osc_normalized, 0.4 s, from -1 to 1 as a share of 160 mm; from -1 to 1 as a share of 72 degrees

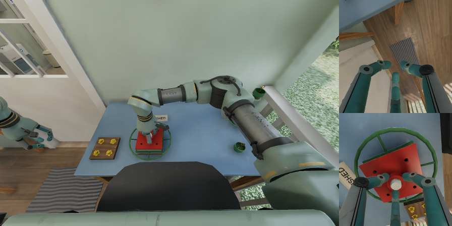R 402 96 84, 0 0 -100, -62 79 0, 34, tips 0 -24 146, 22 13 146, -23 13 146. L 368 593 98, 0 0 -100, -99 -13 0, 23, tips 0 20 147, 17 -10 146, -17 -10 147. Base. Camera 104 3 598, 66 -1 -75, -1 -100 0

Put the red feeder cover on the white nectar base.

[0.004, -0.001, -0.003, 0.000, 0.000, 0.000, 0.45, 0.000, -0.094, 0.033, 0.116, 0.068, 0.047, -0.117, 0.063, 0.044, 0.000, 0.000, 0.000, 0.000, 0.000, 0.000, 0.67, 0.000, 0.000, 0.000, 0.000, 0.000, 0.000, 0.000, 0.000, 0.000, 0.000, 0.000, 0.000]
